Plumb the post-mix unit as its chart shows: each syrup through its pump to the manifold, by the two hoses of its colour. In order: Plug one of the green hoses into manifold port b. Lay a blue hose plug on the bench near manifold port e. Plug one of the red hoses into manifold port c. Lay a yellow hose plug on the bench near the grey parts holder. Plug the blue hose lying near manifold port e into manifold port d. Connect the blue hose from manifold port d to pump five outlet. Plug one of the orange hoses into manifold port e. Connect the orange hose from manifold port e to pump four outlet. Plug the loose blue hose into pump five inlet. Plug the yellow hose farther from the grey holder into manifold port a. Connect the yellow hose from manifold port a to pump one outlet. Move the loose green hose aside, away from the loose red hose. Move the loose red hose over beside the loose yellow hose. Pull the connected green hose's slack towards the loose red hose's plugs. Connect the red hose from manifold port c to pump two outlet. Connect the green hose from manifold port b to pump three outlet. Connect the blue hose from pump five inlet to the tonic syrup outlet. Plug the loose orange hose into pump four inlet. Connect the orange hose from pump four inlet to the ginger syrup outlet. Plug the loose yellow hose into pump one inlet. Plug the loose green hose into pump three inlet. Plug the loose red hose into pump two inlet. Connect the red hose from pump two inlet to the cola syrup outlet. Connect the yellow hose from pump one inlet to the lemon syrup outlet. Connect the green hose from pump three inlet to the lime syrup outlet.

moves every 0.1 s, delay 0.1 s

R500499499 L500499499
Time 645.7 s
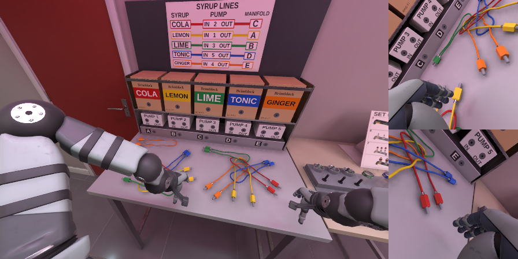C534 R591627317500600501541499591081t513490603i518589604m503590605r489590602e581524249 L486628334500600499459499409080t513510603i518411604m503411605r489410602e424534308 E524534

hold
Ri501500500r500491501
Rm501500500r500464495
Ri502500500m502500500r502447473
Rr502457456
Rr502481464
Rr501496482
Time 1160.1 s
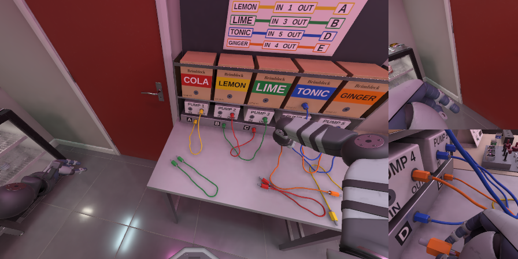C544 R614637374503570571593525472006t512526604i514552605m505537553r491536547e594562294 L396614319538577552581500441016t513481605i513440605m506464562r492466556e374595223 E500545

R518478515497496493500
R512493522498498496500
R508502519499499498500t503515495i502486495r500500499
R504503512t502516495i502485495
R502501505t501514496i501487496
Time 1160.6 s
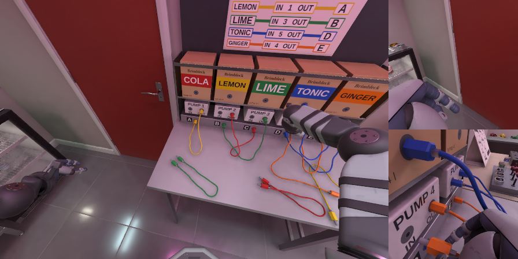C544 R622628382505574567596515477006t513526604i514552605m505537553r491536547e590560296 L396614319538577552581500442016t513481605i513440605m506464562r492466556e374595223 E500545

hold
Ri502486495
Rt502515495
hold
hold
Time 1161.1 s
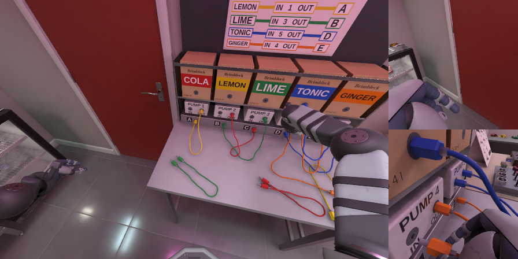C544 R622628384505573568596515477006t512526604i513552605m506537553r491536546e588562298 L396614319538577552581500441016t513481605i513440605m506464562r492466556e374595223 E500545

hold
hold
hold
hold
hold
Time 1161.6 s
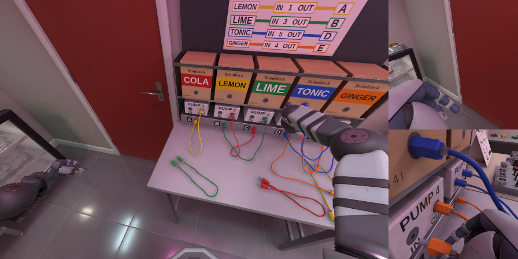C544 R622628384505573568596515477006t512526604i513552605m506537553r491536546e588562298 L396614319538577552581500441016t513481605i513440605m506464562r492466556e374595223 E500545

hold
R501499500
R501499502500501500500
R502499503500502500500
R502500504500503500500
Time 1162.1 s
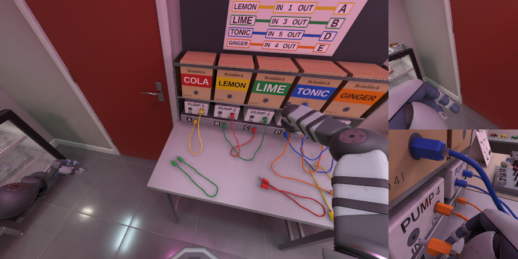C544 R622628384505573568596515477006t512526604i513552605m506537553r491536546e588562298 L396614319538577552581500442016t513481605i513440605m506464562r492466556e374595223 E500545

R501500503
R500499502500502500500
R501499502
R502499502
R502499502502500499500
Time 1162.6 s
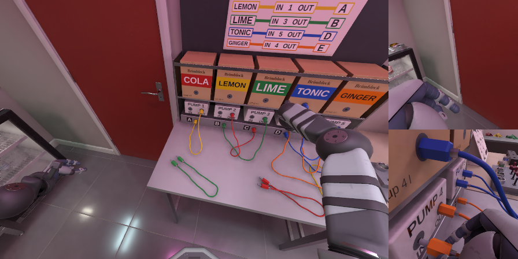C544 R623628387508574567595515473006t512526604i513552605m506537553r491536546e583565301 L396614319538577552581500442016t513481605i513440605m506464562r492466556e374595223 E500545

R501500502503500499500
R501501502505501499500
R501500501506501499500t504517495i502484495
R500500501504500499500t505520493i503481492
Rt506523491i504478490
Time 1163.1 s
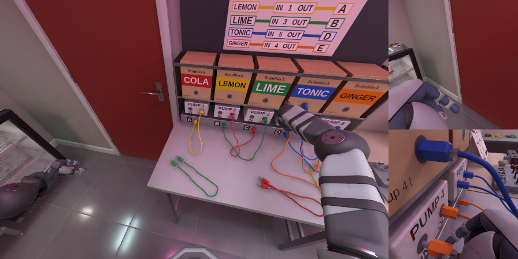C544 R624629388510569572595515473006t510527604i513552605m506537553r491536546e584566301 L396614319538577552581500441016t513481605i513440605m506464562r492466556e374595223 E500545

Rt506525489i505475488
Rt507528487i506473486
Rt507531485i505471484
R500499501502500500500t509540475i509462474
R499499502505501499500t510543471i510460470
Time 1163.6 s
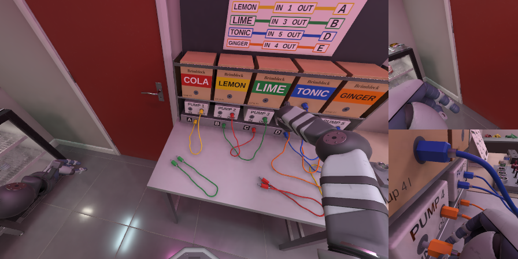C544 R624629389510568572595514473005t510527604i513552605m506537553r491536546e584566301 L396614320538577552581500442016t513481605i513440605m506464562r492466556e374595223 E500545

R498499503507501499500t511544470i510458468
R498499503508500499500i511457467
R498498504509501498500t512540472i512455466
R498499505511501498500t511539471i511454466
R497499507510501498500
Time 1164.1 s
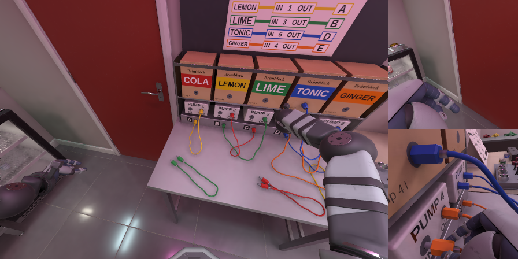C544 R623628390513560579595515473001t508533602i512556605m506537553r491536546e586566300 L396614320538577552581500441016t513481605i513440605m506464562r492466556e374595224 E500545

R497498509506500499500t512537473i512453467
R496497511
R496497512
R496497512
R496498513
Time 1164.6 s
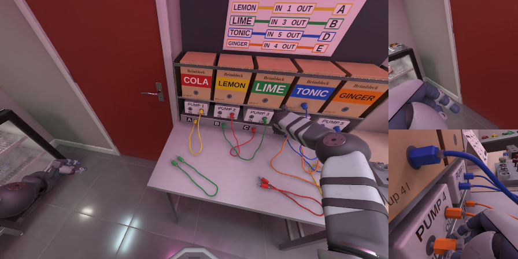C544 R622628392516553583595515472000t507536601i512559605m506537553r491536547e585568302 L396614320538577552581500442016t513481605i513440605m506464562r492466556e374595224 E500545

R497497514
R497497515
R496497515t513532476
R497498513
R497496513
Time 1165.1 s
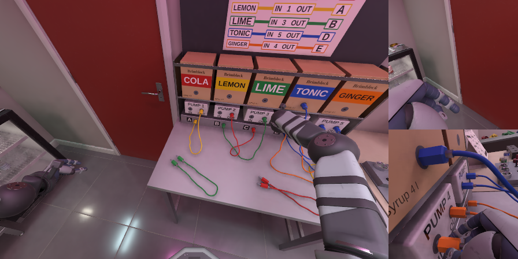C544 R622628394516554583595515472000t506540599i512562605m506537553r491536547e582570304 L396614320538577552581500441016t513481605i513440605m506464562r492466556e374595225 E500545

R497497511
hold
hold
hold
R500498505t512528481i512448470r500500501
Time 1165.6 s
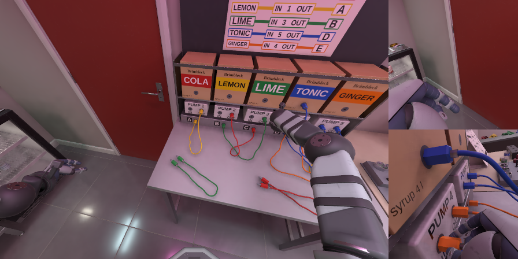C544 R621627395516554583595515472000t507540599i511563605m506537553r491536547e581571304 L396614320538577552581500441016t513481605i513440605m506464562r492466556e374595225 E500545

R504500501t508513494i507462486m500500503r500499503
R506502498t506490503i502485498m500498506r500500505
R506502496502499500500t506481504i501498500m500498507r500498508
R504502498t507482503m500499504r500499508
R501500497t503486502r500499507
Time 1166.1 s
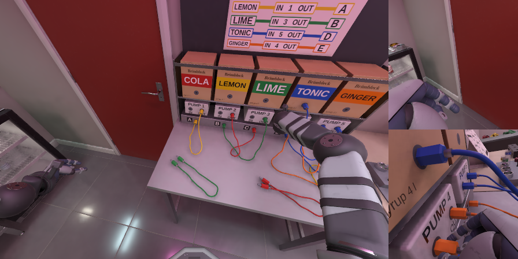C544 R623628393515552584595516473005t511529603i512558605m506535558r491535551e585569301 L396614320538577552581500441016t513481605i513440605m506464562r492466556e374595224 E500545

R497495492499499500500t500495500m500500502
R494491486497499501500t499500500
R492487481495499502500t499502500m500501502
R489484476495499502500i500498500r500500499
R487483469495499501500r500500498
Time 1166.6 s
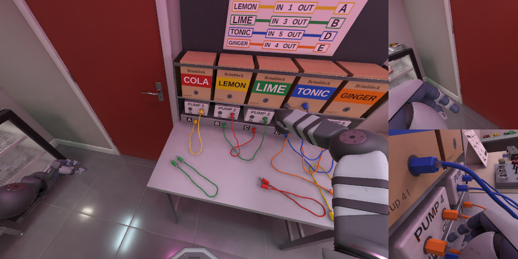C544 R620624386513557581595516473017t513518604i513560605m506536562r491534558e588563298 L396614319538577552581500441016t513481605i513440605m506464562r492466556e374595223 E500545

R486484464496499501500
R487485459497500500500
R488486455
R488486454e512480480
R488487454499501500500e503473483
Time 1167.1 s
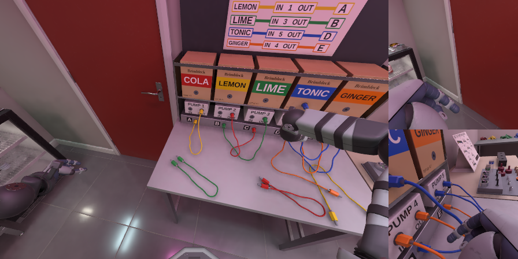C544 R612617365512561578595515473017t513519605i513560605m506536562r491534556e598551287 L396614319538577552581500441016t513481605i513440605m506464562r492466556e374595223 E500545

R488487454498501500500e494467485
R488487455e490465485
R491490463e489472488
R495493474499501500500e489480492
R498497487e492489497
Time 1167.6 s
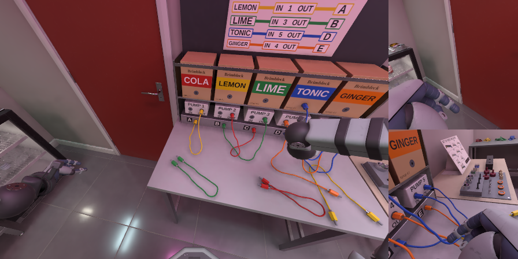C544 R607611345512562577595515473017t513519605i513560605m506536562r491534556e597535278 L396614320538577552581500441016t513481605i513440605m506464562r492466556e375595223 E500545

hold
R501500499
hold
hold
R500500498499499500500
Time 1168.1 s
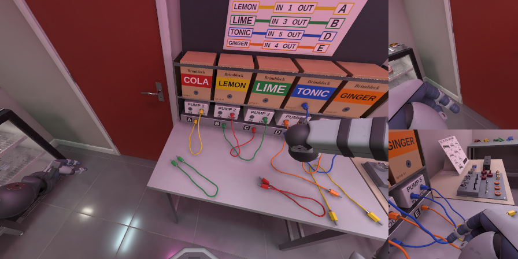C544 R606610342513563577595515472017t513519605i513560605m506536562r491534556e594532277 L396614320538577552581500442016t513481605i513440605m506464562r492466556e374595223 E500545

R498503498498498501500
R497506497496496502500e510506496
R495509496494494503500e516511493
R493511494493492504500e520514491
R490512493493489505500e523517488
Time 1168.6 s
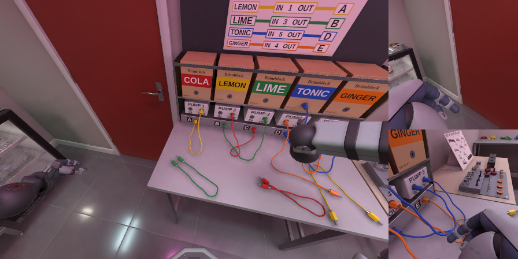C544 R604614341505569573596516478017t513519605i513560605m506536562r491534556e598535275 L396614320538577552581500441016t513481605i513440605m506464562r492466556e374595223 E500545

R488511493493487505500e526520484
R488510492493485505500e527525481
R488508491494484505500e528528477
R488505491495482505500e527531474
R490502491497481503500e526534471
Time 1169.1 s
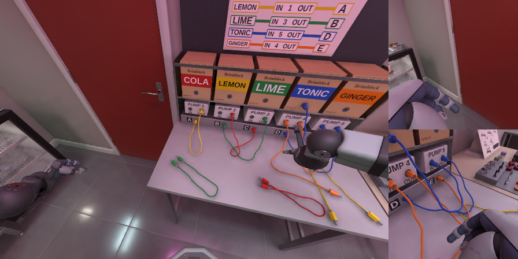C544 R596619337481576562597523501017t513519605i513560605m506536562r491534556e612546266 L396614320538577552581500441016t513481605i513440605m506464562r492466556e374595223 E500545

R493498490499481502500e523535468
R496496490501482501500e519538468
R499494489503483499500e516541466
R504493488505484497500
R507492487505486495500
